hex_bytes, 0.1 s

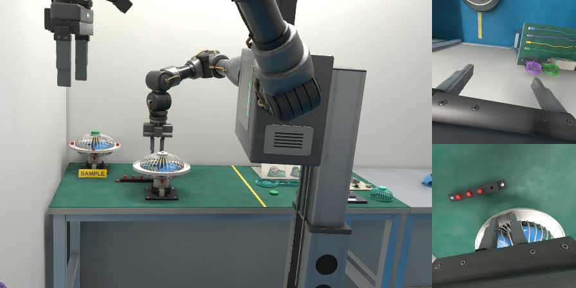R -200 439 1690, 0 100 0, 98 0 17, 22. L -248 76 798, 0 100 0, 6 0 -100, 110. Base. Camera 1368, 2 22 98, 100 -7 0

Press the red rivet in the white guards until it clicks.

80D7F582B800800800CC2800800800800800800000800800800
